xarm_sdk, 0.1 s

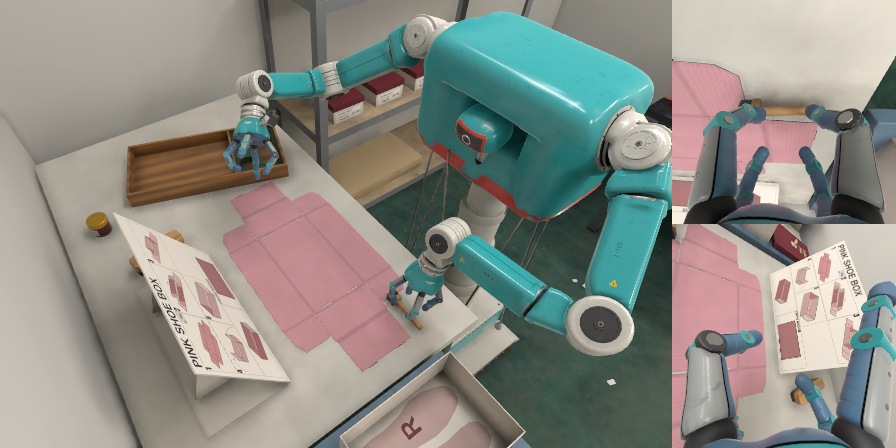R 548 -302 232, 51 67 -54, 80 -60 1, 52, tips 0 -38 119, 96 0 109, 0 27 111, -96 0 108. L 390 119 56, 27 -6 -96, -68 69 -23, 60, tips 0 39 123, 34 0 123, 0 -34 123, -34 0 123. Base. Camera 829 448 927, -38 -54 -75, -81 58 0
right.set_servo_cartesian([548.5, -302.2, 232.0, 178.8, -57.4, 54.1])
right.set_gripper_position(349)
right.move_thumb(0.0, -38.5, 119.4)
right.move_index(96.3, 0.0, 108.5)
right.move_middle(0.0, 26.6, 111.4)
right.move_ring(-96.3, 0.0, 108.5)
left.set_servo_cartesian([389.7, 119.4, 56.0, -166.4, 8.5, -133.5])
left.set_gripper_position(404)
left.move_thumb(0.0, 39.0, 123.3)
left.move_index(34.4, 0.0, 123.4)
left.move_middle(0.0, -34.4, 123.4)
left.move_ring(-34.4, 0.0, 123.4)
base.move(0.0, 0.0, 0.0)

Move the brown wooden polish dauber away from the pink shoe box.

right.set_servo_cartesian([575.1, -308.4, 195.7, 179.6, -52.3, 51.0])
right.set_gripper_position(254)
right.move_thumb(0.0, -26.5, 111.4)
right.move_index(95.8, 0.0, 108.3)
right.move_middle(0.0, 22.6, 111.4)
right.move_ring(-95.8, 0.0, 108.3)
left.set_servo_cartesian([390.4, 119.4, 44.6, -166.6, 8.4, -133.5])
left.set_gripper_position(348)
left.move_thumb(0.0, 36.0, 123.3)
left.move_index(33.4, 0.0, 123.4)
left.move_middle(0.0, -33.4, 123.4)
left.move_ring(-33.4, 0.0, 123.4)
base.move(0.1, 0.0, 0.0)
